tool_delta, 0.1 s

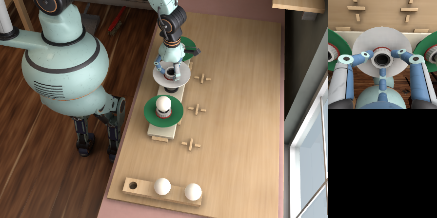R 21 1060 942, 1 100 0, -64 0 -77, 47, tips 0 -31 146, 27 15 146, -27 17 146. Base. Camera 1187, -1 81 59, 100 1 0

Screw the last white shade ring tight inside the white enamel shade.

R500500500500500501502t500498500i502501500m498501500
